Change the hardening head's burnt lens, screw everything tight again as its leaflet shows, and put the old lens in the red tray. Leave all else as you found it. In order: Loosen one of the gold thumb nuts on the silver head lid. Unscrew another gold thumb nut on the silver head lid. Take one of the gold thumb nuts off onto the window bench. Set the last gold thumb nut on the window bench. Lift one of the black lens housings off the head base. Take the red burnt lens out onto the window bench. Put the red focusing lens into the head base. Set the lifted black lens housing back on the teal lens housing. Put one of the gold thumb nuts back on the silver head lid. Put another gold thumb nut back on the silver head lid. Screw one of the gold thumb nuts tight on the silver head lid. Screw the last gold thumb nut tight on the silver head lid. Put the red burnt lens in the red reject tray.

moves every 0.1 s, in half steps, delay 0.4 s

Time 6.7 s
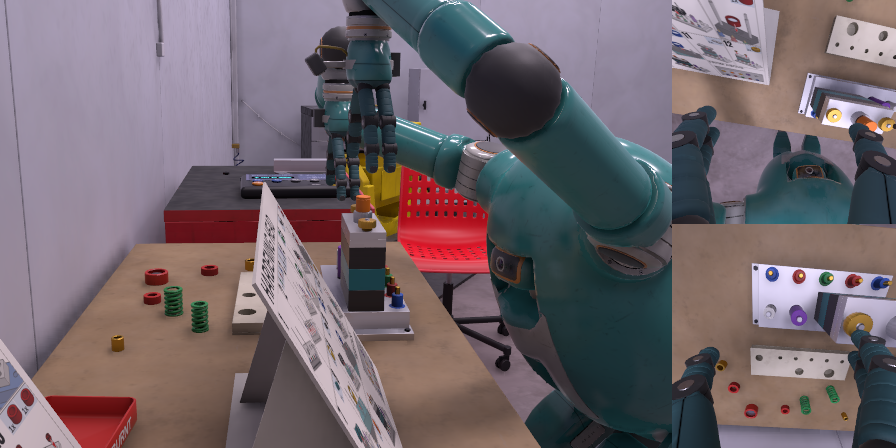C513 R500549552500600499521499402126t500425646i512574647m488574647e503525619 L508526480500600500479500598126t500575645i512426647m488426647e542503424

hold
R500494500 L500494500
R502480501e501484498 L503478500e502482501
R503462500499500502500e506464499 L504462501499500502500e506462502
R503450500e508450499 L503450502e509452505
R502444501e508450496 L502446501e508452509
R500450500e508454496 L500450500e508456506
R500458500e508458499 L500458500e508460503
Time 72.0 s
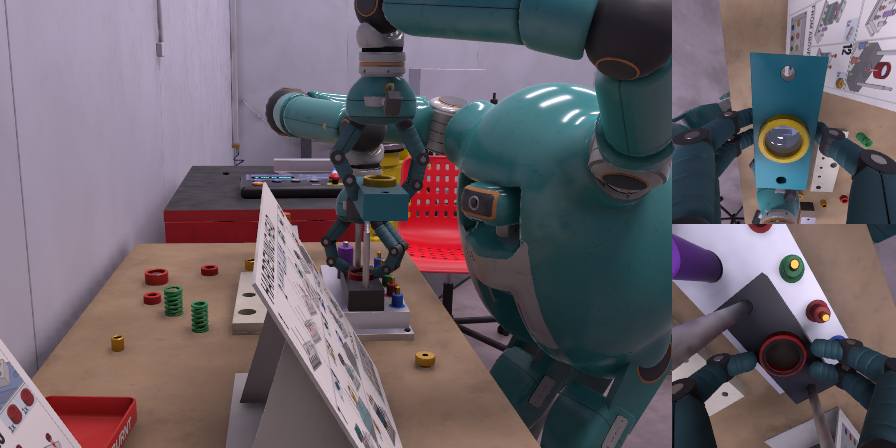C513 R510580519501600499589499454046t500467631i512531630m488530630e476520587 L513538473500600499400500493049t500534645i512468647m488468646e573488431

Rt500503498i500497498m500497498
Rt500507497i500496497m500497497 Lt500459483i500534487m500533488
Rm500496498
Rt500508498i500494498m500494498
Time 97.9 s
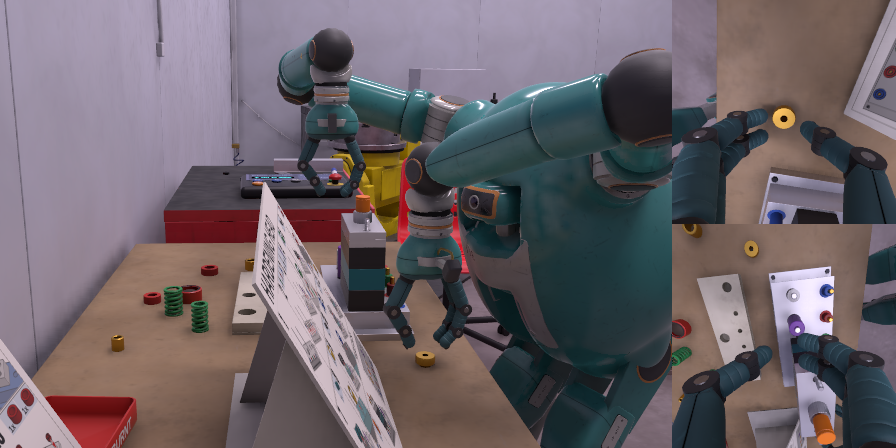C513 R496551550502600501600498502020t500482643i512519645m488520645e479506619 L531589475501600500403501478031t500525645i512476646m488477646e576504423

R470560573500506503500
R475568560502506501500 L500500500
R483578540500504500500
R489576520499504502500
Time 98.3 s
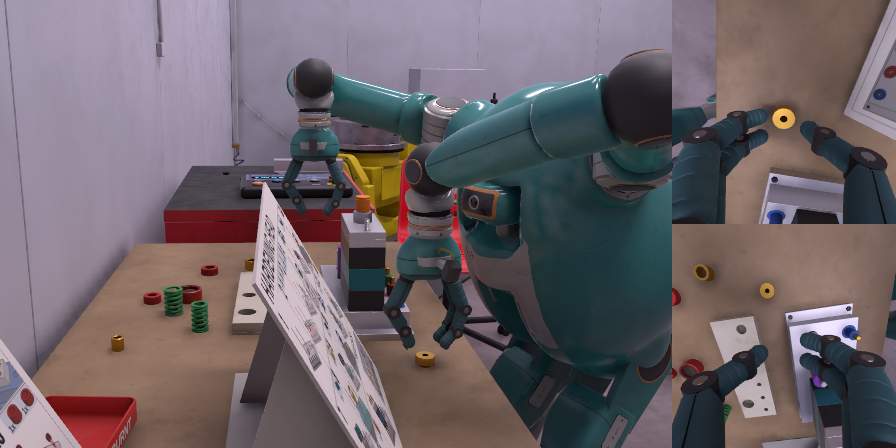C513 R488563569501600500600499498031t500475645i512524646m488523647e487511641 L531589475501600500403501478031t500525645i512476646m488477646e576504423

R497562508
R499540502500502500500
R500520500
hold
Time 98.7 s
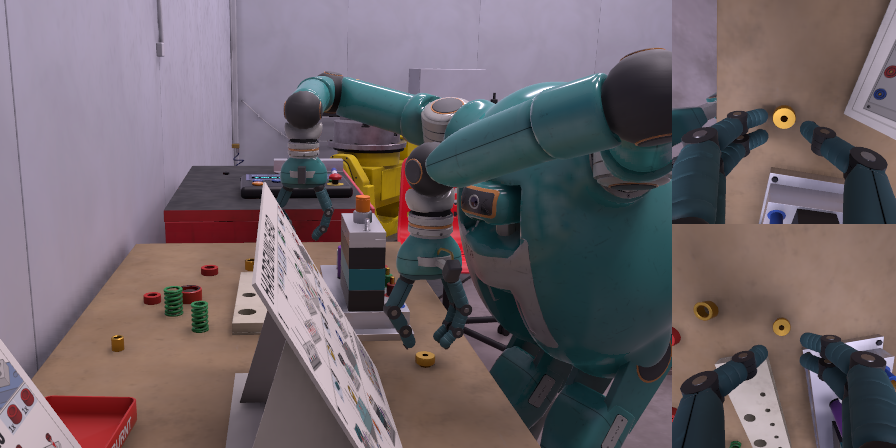C513 R483579581500600500600500494032t500475645i512524646m488523647e495513654 L531589475501600500403501478031t500525645i512476646m488477646e576504423

hold
hold
R500510500 L500508500
R497520500 L498516499500498503500
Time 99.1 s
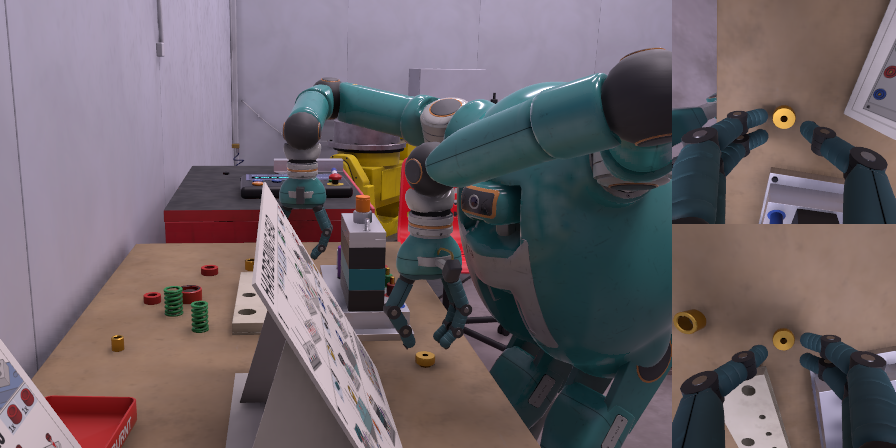C513 R482587581500600500600500493032t500475645i512524646m488523647e495516654 L531589475501600500403501478031t500525645i512476646m488477646e576504423

R496528499 L498522499
R498528499 L498524499
R500526500 L499522502
R500522500499500502500t500504500i500496500m500496500 L499518502t500496500i500503500m500503500
R500512500t500505500m500495500 Lt500495500i500504500m500504500
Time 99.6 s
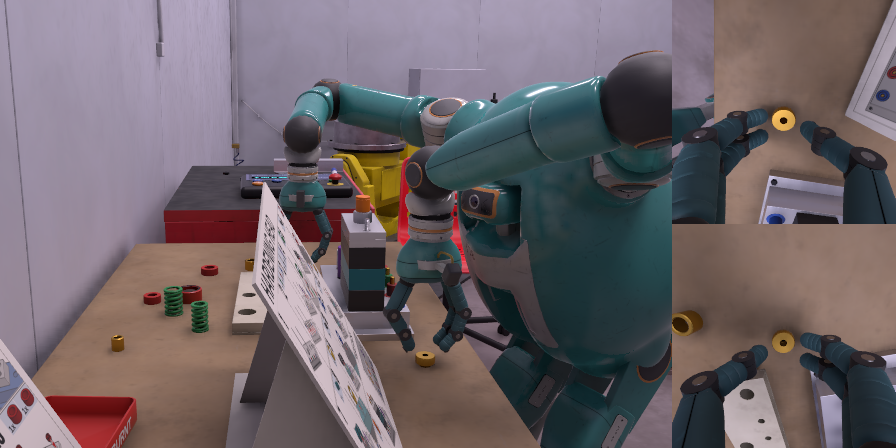C513 R482589581500600500600500493032t500475645i512524646m488523647e494517654 L531591475500600500403500477031t500525645i512476646m488477646e576505422

Ri500496500m500495500 Lt500495500i500504500m500504500
R500500500500502500500t500505500i500495500m500496500 Lt500496500i500504500m500504500
R500500500t500502500i500499500m500498500 Lt500499500i500501500m500501500
Rt500509497i500494498m500493498 Lt500492497i500505498m500505498
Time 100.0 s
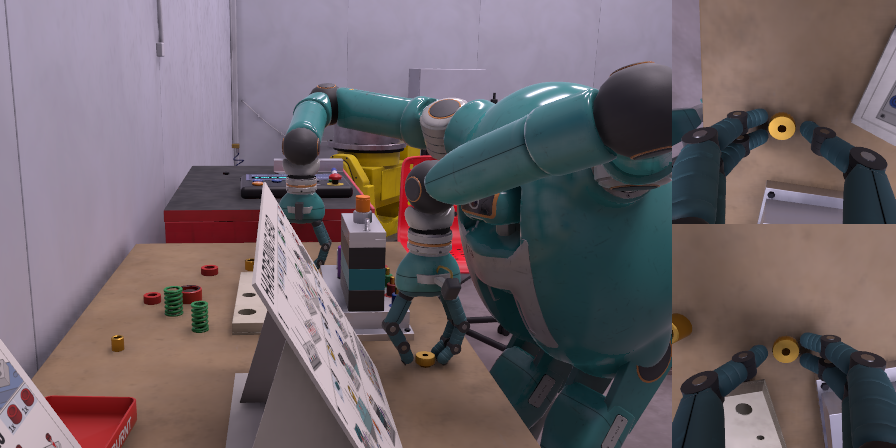C513 R482595581500600500600500493031t500476645i512523646m488523647e494520653 L531596475500600500403500477030t500524645i512477646m488477646e574508422

R500498500t500514494i500490496m500489495 Lt500485494i500511496m500511496
R500484500t500513495i500491497m500489496 L500490500t500479490i500515494m500515494
R500466500t500513495i500490497m500489496 L500476500t500481492
R502444497t500514495i500489497m500488496 L502462501i500515495m500516495
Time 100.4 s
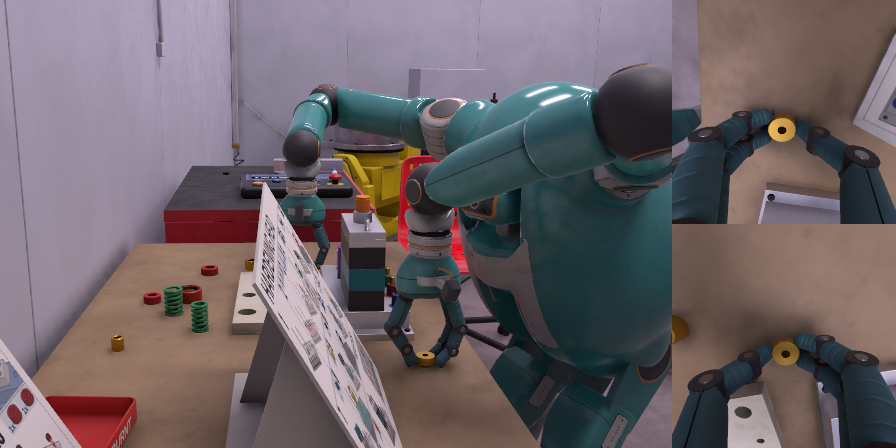C513 R482595581500600500600500492022t500480646i512519647m488519647e494520653 L531596475499600500403500477022t500520646i512480646m488481646e574508422

R506428492500498500500m500487496 L499452504
R508432483500490500500t500515494e496474489 L495446506e508488503
R512442476500482500500i500489496 L493444509500496500500m500516494e504472508
R516450470501474498500t500514494m500488496 L493446512501492498500e500462513
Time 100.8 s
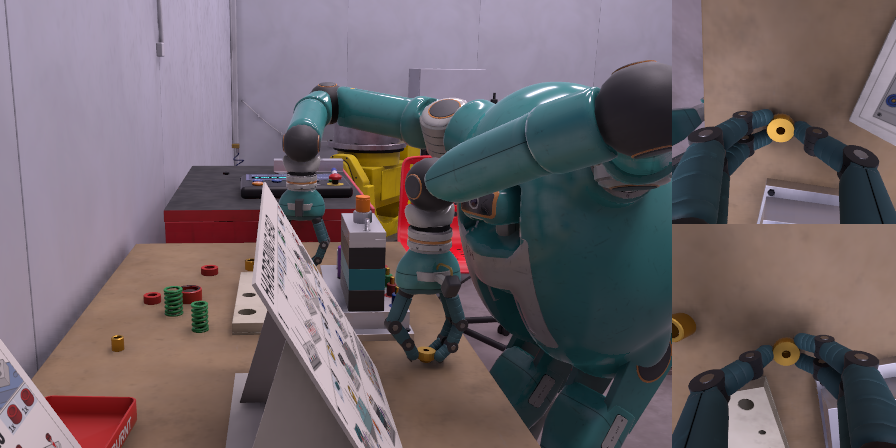C513 R482592581500600500600500492019t500482645i512518646m488518646e494519654 L531594475499600500403499477017t500517644i512482646m488482646e575507422

R520454462501466498500t500513495i500490497 L489444517500486500500e493468515
R525458453500464500500 L484448523498480499500e483478515
R525456449500464500500 L479446529501476498500e477472523
R525460453500464500500 L478442534501474498500e476470524
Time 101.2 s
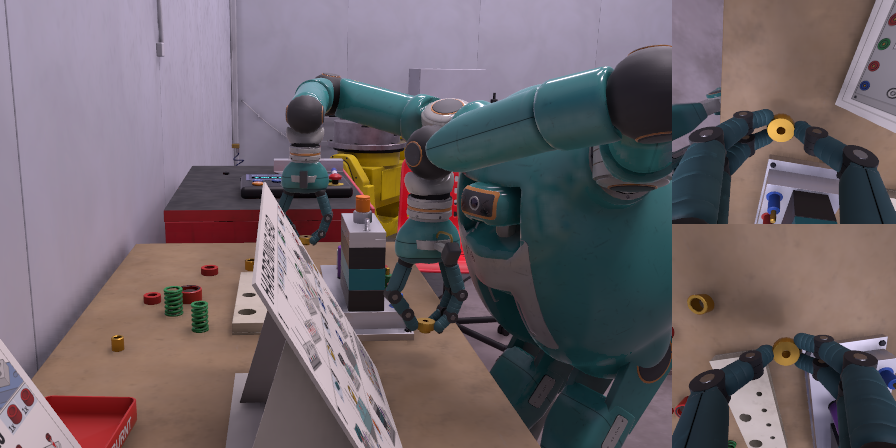C513 R484577577500600500600500499018t500482645i512518646m488517646e494514652 L530582477499600500403499476017t500517644i512482646m488482646e577502423

R523464455500466500500m500489496 L478440534500472500500e477470525
R525466456500466500500 L478444534500474500500e476472527
R525464453498464499500 L479446532500476500500e478472528
R524462450498464499500 L479450529500476500500e482472526
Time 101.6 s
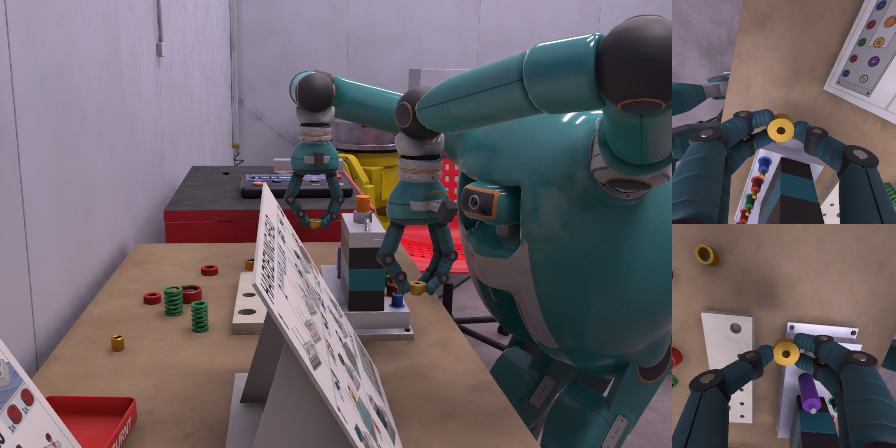C513 R489567568500600500597500526018t500482645i512518646m488517646e488512643 L526570482500600500407500462017t500517644i512482646m488482646e574495427

R527464450501464498500 L482458526500478500500t500483493i500514495m500515494
R527462450500464500500 L482460526500480500500
R526462452500464500500 L481464531500484500500
R524470457500464500500 L477474535500484500500
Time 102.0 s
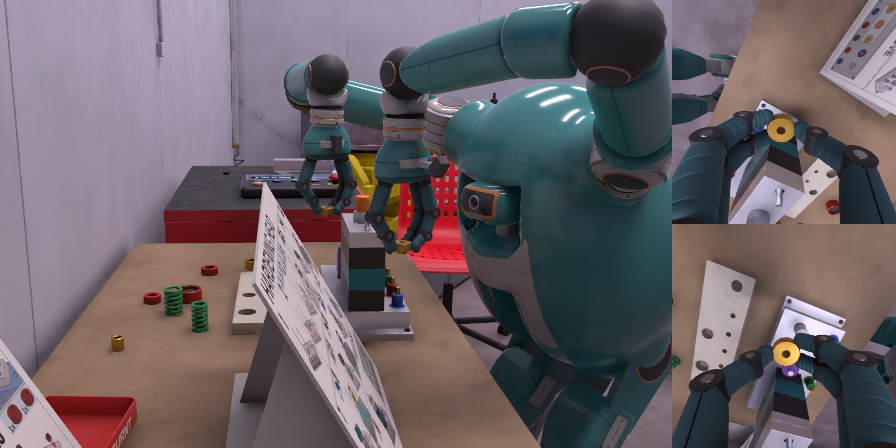C513 R495559557500600500586501551018t500482645i512518646m488517646e482511631 L522557489500600500417500444017t500517644i512482646m488482646e569488433

R520478462500466500500 L476482537500482500500
R520482459498472499500 L476490537500482500500
R523484455498476499500e501480450 L478496534500484500500
R524490457500480500500e505470458 L483504525500486500500
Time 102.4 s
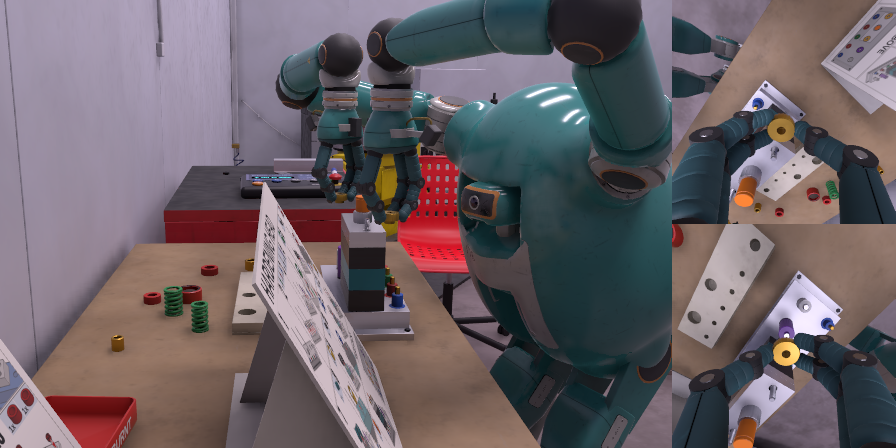C513 R501551546500600500569500573018t500482645i512518646m488517646e478508616 L517548495500600500427500432017t500517645i512482646m488482646e565484438

R518494468500482500500e506476467 L489506517502490501500
R509498482
L498500503
L499498502500500500500
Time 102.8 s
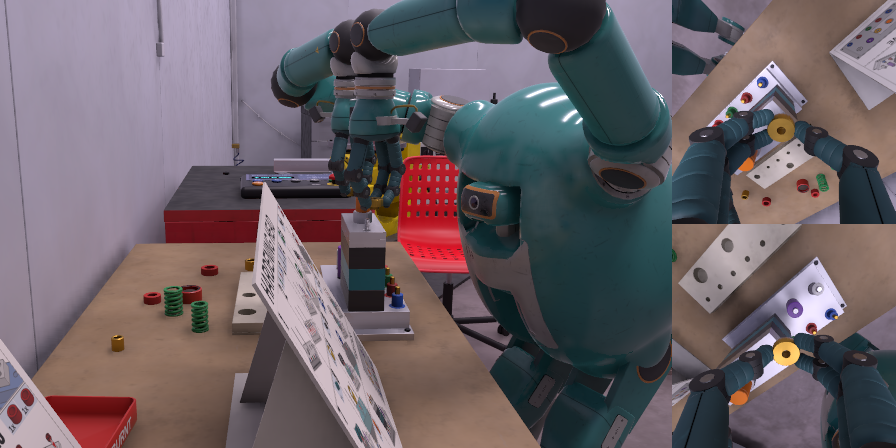C513 R506546537500600500550500586018t500482645i512518646m488517646e478506605 L512546503500600500436500423017t500517645i512482646m488482646e558481446

L500500500
L500502500
R500508500 L500510497
R500516500502500501500 L500516497503500500500
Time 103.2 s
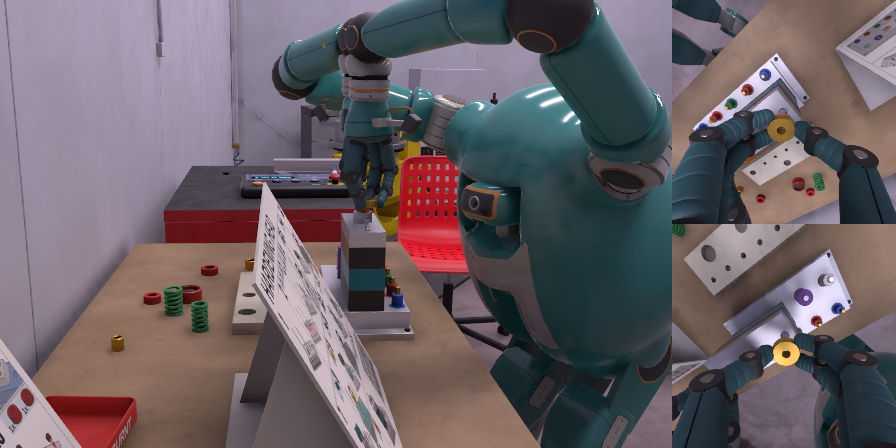C513 R508546533500600500543500590018t500482645i512518646m488517646e478503600 L510547505500600500440500420017t500517645i512482646m488482646e556481447

R500520500 L498518499
R501518498502500501500 L500518500
R500516500 L502516501
R500514500 L500516500
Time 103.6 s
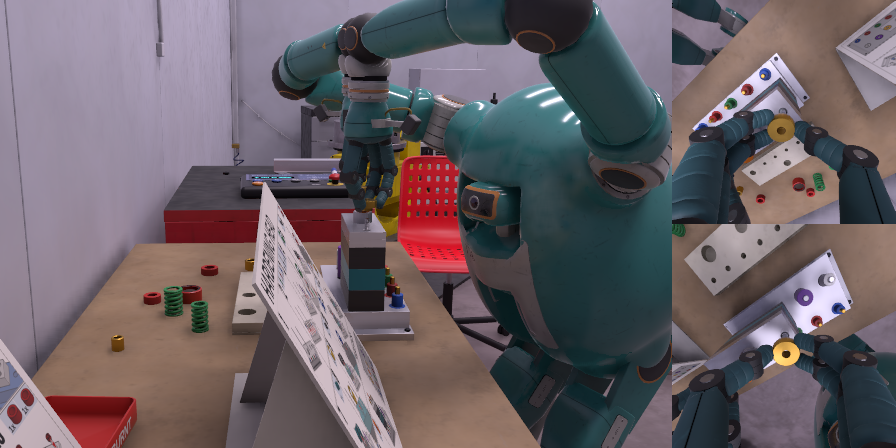C513 R508546533500600500543500590018t500482645i512518646m488517646e478503600 L510548505500600500440500420017t500517645i512482646m488482646e556482447

R500514500 L500514500
R500512500 L500512500
R500506500 L500508500
hold
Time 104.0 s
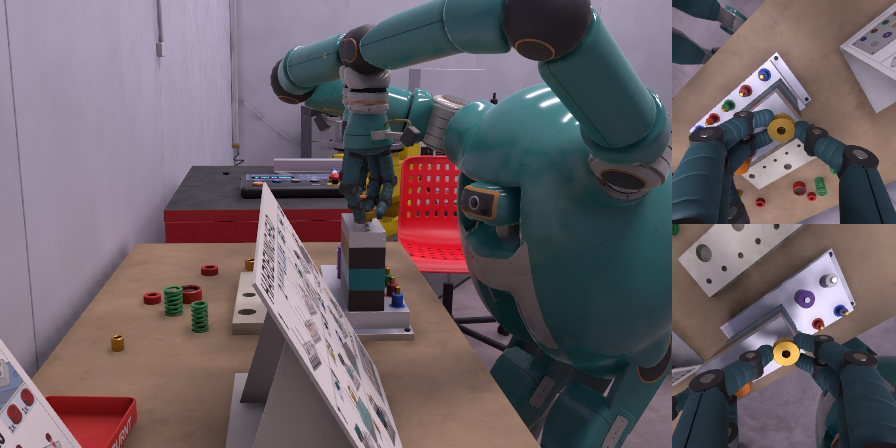C513 R508550533499600501543499590018t500482645i512518646m488517646e478505599 L510551505500600501440501420017t500517645i512482646m488483646e556484446

hold
hold
R500500503498500499500 L500502500
R500500503498506499500t500511496i500491497m500490497 L500500503497506500500t500484494i500513496m500514495
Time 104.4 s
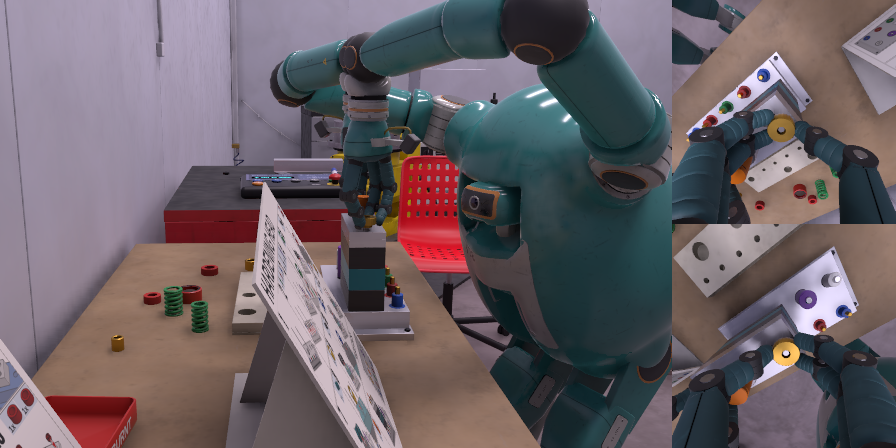C513 R508553533499600501543499590018t500482645i512517646m488517646e477506599 L510554505500600501440501420017t500517645i512482646m488483646e555484446

R500500503498536499500t500509497i500493498m500492498 L500500503497536500500t500486494i500511496m500512495e496498505
R500500503500572500500t500508497i500495498m500493498 L500500503500572500500t500487495i500510497m500511496
R500500503500594500500t500507497i500496498m500494498 L500502503500594500500t500488496i500508498m500509497
R500500503500602500500t500506498i500497499m500495499e505478509 L502502501500602500500t500489496
R500502503500608500500m500496499 L502500501500608500500t500490496m500508497
